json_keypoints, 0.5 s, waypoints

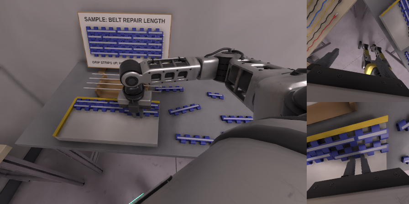R 380 -137 50, 0 0 -100, -59 -81 0, 17. L 270 300 371, 0 0 -100, 0 -100 0, 110. Base. Head -32 51. Camera 105 -40 484, 54 -33 -78, -53 -85 0
{"right": {"points": [380.8, -136.6, 170.1, 391.0, -121.7, 50.1, 369.4, -151.6, 50.2]}, "left": {"points": [270.0, 299.9, 490.6, 270.0, 234.9, 370.6, 270.0, 364.9, 370.6]}, "base": [0.0, 0.0, 0.000], "head": [-0.554, 0.889]}

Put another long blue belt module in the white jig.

{"right": {"points": [392.5, -144.9, 170.1, 407.3, -123.9, 50.0, 376.6, -165.7, 50.2]}, "left": {"points": [269.9, 299.8, 490.7, 269.9, 234.8, 370.7, 269.9, 364.8, 370.7]}, "head": [-0.552, 0.889]}
